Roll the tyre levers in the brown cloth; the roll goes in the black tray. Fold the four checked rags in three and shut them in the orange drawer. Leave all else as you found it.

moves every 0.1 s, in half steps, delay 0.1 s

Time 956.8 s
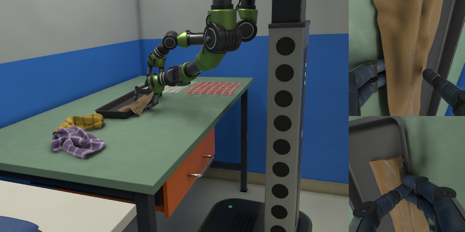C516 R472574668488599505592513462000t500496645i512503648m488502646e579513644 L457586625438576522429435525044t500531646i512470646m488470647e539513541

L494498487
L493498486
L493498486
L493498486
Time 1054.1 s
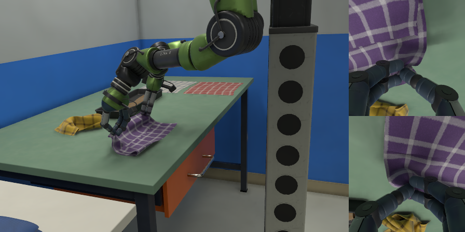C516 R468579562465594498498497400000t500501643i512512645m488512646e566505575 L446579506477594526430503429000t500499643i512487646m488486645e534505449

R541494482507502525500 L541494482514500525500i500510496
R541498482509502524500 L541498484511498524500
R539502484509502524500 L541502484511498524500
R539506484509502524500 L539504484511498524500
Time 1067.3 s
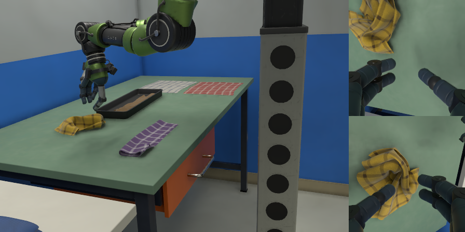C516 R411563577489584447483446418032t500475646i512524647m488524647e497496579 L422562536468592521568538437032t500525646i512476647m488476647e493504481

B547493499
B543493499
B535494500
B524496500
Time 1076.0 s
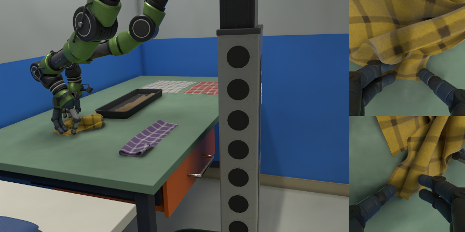C516 R386588590489584447482446418030t500477645i512524647m488524647e470503591 L394591552500600500590500456031t500525645i512476647m488476646e440496513

Rt500497501
L501502498
Lm500499500
Rt500496501 Lm500498500
L504504499
hold
Rt500496501
hold
Rt500495501 Lt500501500m500499501
hold
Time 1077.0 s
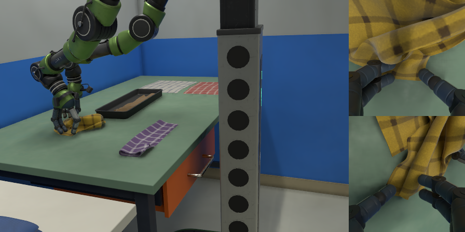C516 R386588590489584447482446418031t500476645i512524647m488524647e470503591 L394591552500600500590500456032t500525645i512476646m488476646e440496513

hold
Rt500495501 Lt500496500i500505500m500504500
hold
Lm500504500
Rt500495501 Lt500496500i500504500m500504500
Rt500494501 L501502498i500504500m500504500
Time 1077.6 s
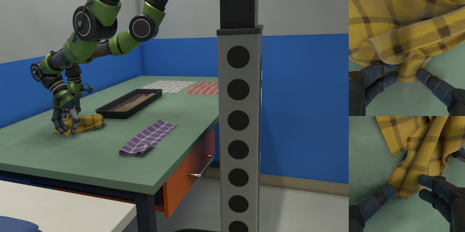C516 R386588590489584447482446418031t500476645i512524647m488524647e470503591 L394591552500600500590500456024t500521645i512481646m488480646e440496513

Lt500496500i500504500m500504500
L501504498t500497501i500504501m500504501
Lt500497501i500504501m500504501
L503504497t500496500i500505500m500504500
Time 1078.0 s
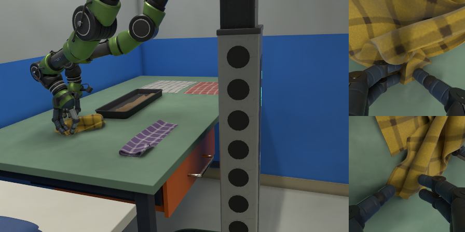C516 R386588590489584447482446418031t500475645i512524647m488524647e470503591 L394591552500600500590500456014t500517645i512486647m488485647e440495513

Lt500495500i500506500m500505500
Rt500494502 Lt500495500i500505500m500505500
Li500505500m500504500
Lt500496500i500505500m500504500
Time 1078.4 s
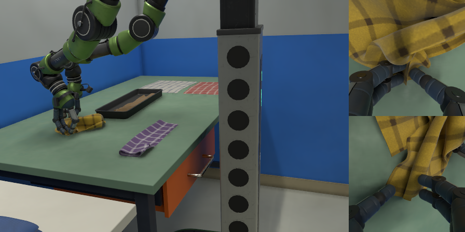C516 R386588590489584447482446418031t500475645i512524647m488524647e470503591 L394591552500600500590500456004t500512645i512491647m488490646e440495513

Lt500496500i500505500m500504500
L503502497t500496500i500505500m500504500
Lt500501500i500506500m500505500
Rt500494501 L503504497m500506500
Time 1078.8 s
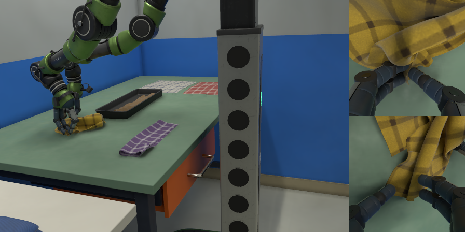C516 R386588590489584447482446418031t500475646i512524647m488524647e470503591 L394591552500600500590500456000t500510646i512495647m488492647e440496513

Lm500506499
Lt500498499i500502499m500501499
Lt500492497i500506497m500504497
Lt500487495i500510495m500509496
Lt500483493i500513494m500512495
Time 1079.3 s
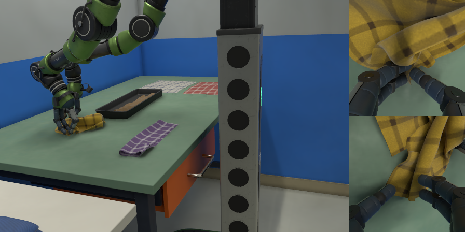C516 R386588590489584447482446418031t500475645i512524647m488524647e470503591 L394591552500600500590500456000t500511645i512498647m488496646e440496513

Rt500493501 Lt500485493
hold
L501504498
Li500512494
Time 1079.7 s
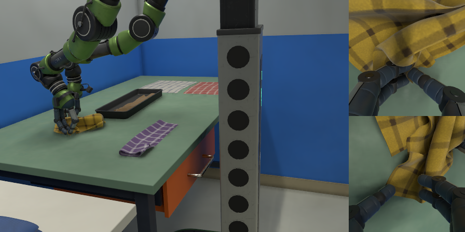C516 R386588590489584447482446418032t500475645i512524647m488524647e470503591 L394591552500600500590500456000t500510645i512498647m488498646e440496513

hold
hold
L502504499
hold
hold
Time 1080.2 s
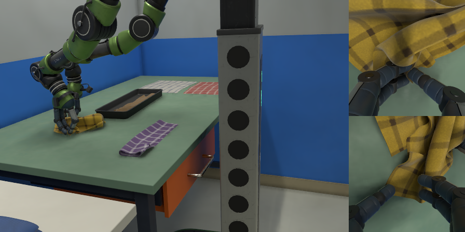C516 R386588590489584447482446418032t500475645i512524647m488524647e470503591 L394591552500600500590500456000t500510645i512498647m488498646e440495513

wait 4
Rt500494502
L500502500
hold
hold
hold
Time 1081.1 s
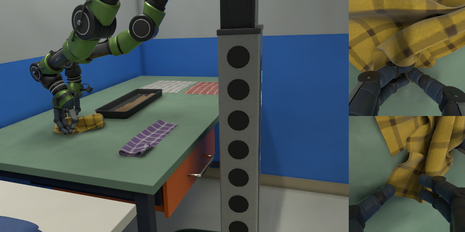C516 R386588590489584447482446418032t500475646i512524647m488524647e470503591 L394591552500600500590500456000t500510645i512498647m488498646e439495514

Rt500494501
hold
L502498499
L501498498501502502500
L501498498503504503500
L501492496505508509500
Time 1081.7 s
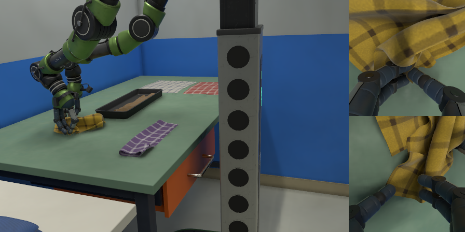C516 R386588590489584447482446418031t500475646i512524647m488524647e470503591 L394591552500600500589501455000t500510645i512498647m488498646e440496513

L500486494508512514500
Rt500493501 L500480492511518518500
L497478490512524519500
L496480487511532518500
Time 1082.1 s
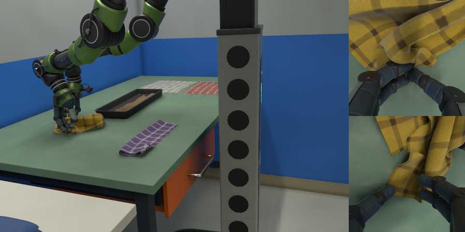C516 R386588590489584447482446418032t500475645i512524647m488524647e470503591 L393589551493600505586509449000t500510645i512498647m488498646e446501509

L494484485508536514500
L491486484506540513500
L491488484503540512500
L491490484501540512500
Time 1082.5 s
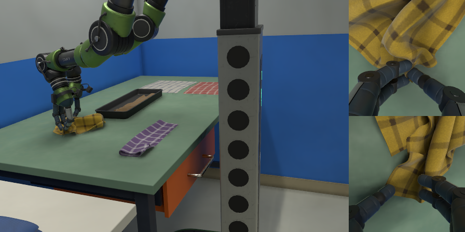C516 R386588590489584447482446418032t500475645i512524647m488524647e470503591 L392586549486598513573519434000t500510645i512498647m488498646e453506504

L491490484501540512500
L491490482501540512500
L491490482501540512500
L491490482501540512500
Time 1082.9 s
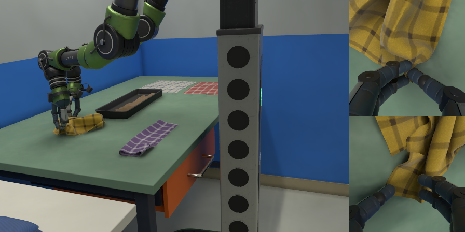C516 R386588590489584447482446418032t500475645i512524647m488524647e470503591 L390584547483597517554524419000t500510645i512498647m488498646e457509501

L491490484500540515500
L489492484500540515500
L489492482498540513500
L486496481496540509500
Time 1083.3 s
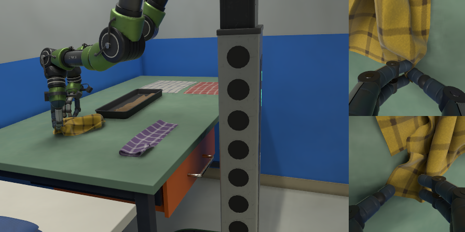C516 R386588590489584447482446418032t500475645i512524647m488524647e470503591 L388583544481596522533527410000t500510645i512498647m488498646e461511497

Rt500494502 L484498482494540508500
L482500482493540506500
L482500482493542506500
L482500482493542506500
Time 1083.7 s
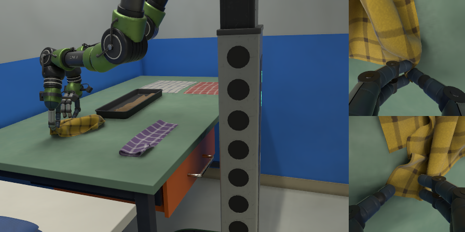C516 R386588590489584447482446418032t500475646i512524647m488524647e470503591 L385583541482596523510525404000t500510645i512498647m488498646e463512495

L482500482493542506500
L482502482493540506500
L482502482493540506500
L482500480493540506500
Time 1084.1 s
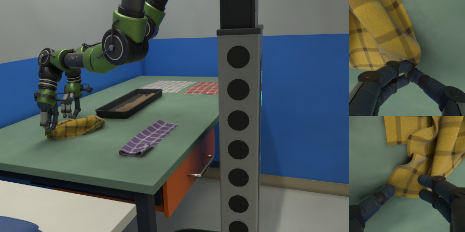C516 R386588590489584447482446418032t500475646i512524647m488524647e470503591 L382583538485596524487522403000t500510645i512498647m488498646e464512494

Rt500494501 L484500482493538506500
L485500484495534506500
L488500487497530505500
L491500490497522505500
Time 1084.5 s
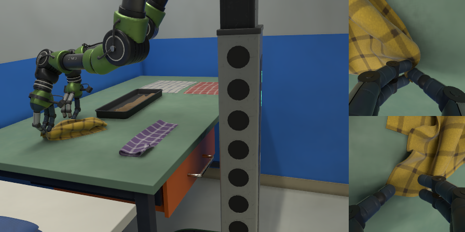C516 R386588590489584447482446418032t500475646i512524647m488524647e470503591 L379583536487596524466518408000t500510645i512498647m488498646e465513492

L496500493499514504500
L499500496499508502500
hold
hold
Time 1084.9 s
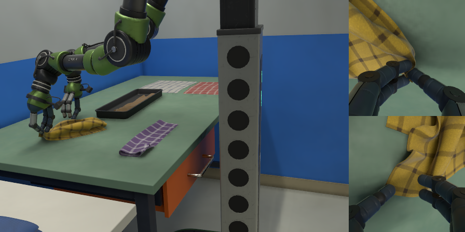C516 R386588590489584447482446418032t500475646i512524647m488524647e470503591 L378583535487596524458517411000t500510645i512498647m488498646e465513491

hold
hold
hold
Rt500493501
L501498502
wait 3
R504504499502500501500t500494501
R503504497508500500500
R503504495516500497500
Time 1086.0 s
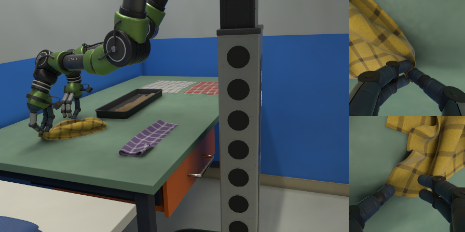C516 R386588590489584447482446418032t500475645i512524647m488524647e470503591 L378583535487596524458516411000t500510645i512498647m488498646e465513492

R500504494526500495500
R500504494531502493500
R500506492535502492500
R502506493535502492500
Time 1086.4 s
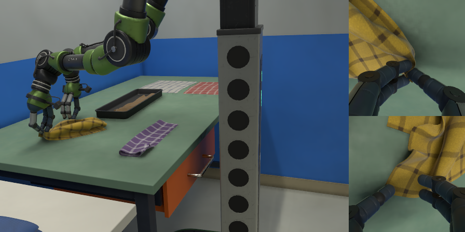C516 R386588589491590458481457412032t500474645i512524647m488524647e470503589 L378583535487596524458516411000t500510645i512498647m488498646e465513492

R502506493535500492500
R502506493535500492500
R502508493537502491500
R500508494535502492500t500497501
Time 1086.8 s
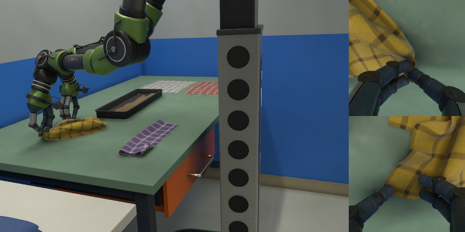C516 R386589588495598479479478405034t500473646i512524647m488524647e466501583 L378583535487596524458516411000t500510645i512498647m488498646e465513492

R500508494533502492500
R503506495527502494500t500498501
R503504497520500496500t500499501
R504504499512500499500
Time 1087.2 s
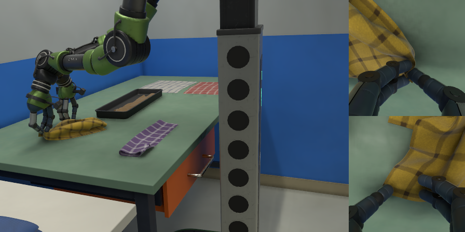C516 R386590588499600495477495403035t500472646i512524647m488524647e461497579 L378583535487596524458516411000t500510645i512498647m488498646e465513492

R504502499506500498500t500500501
hold
Rt500501500
hold
